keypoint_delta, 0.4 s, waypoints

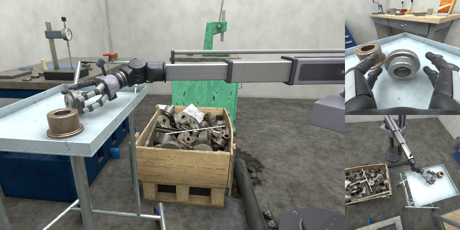R -305 206 659, -71 24 -66, -68 0 74, 100, tips 19 -58 147, 18 58 147, -18 58 147, -18 -58 147. Camera 868, 0 36 93, 100 1 0

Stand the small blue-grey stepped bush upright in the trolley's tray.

R500503500504502497497501503t500503500i500499500m500498500r500502500
